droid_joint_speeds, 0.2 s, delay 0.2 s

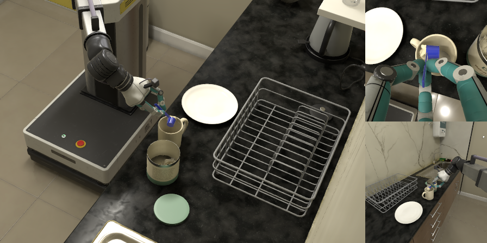R joints -43 103 105 43 -79 58, 448 591 143, -32 62 -72, 85 -15 -50, 1, tips 0 -9 146, 7 3 146, -7 2 145. Torso joints 690. Camera 1471 1120 1344, -62 -27 -73, -46 88 6

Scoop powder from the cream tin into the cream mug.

[0.00, 0.008, 0.008, -0.07, -0.03, -1.49, 1.00, 0.000, 0.000, 0.000, 0.000, 0.000, 0.000, 0.000, 0.000, 0.000, 0.000]
